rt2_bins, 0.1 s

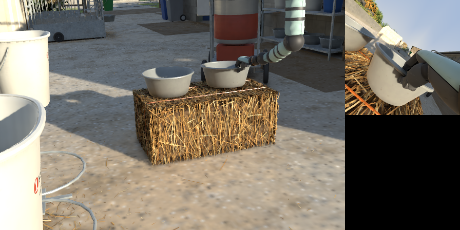R 460 57 505, 55 13 -82, 80 19 57, 0, tips 15 40 123, 21 52 125, 5 51 125, -11 51 122, -30 56 109. Base. Camera -1602 1116 1037, 90 -27 -34, -30 -95 -4

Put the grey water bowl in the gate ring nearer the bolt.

0 123 128 141 129 125 127 255 128 128 128 128 128 128 128 128 128 128 128 128 128 128 128 128 128 128
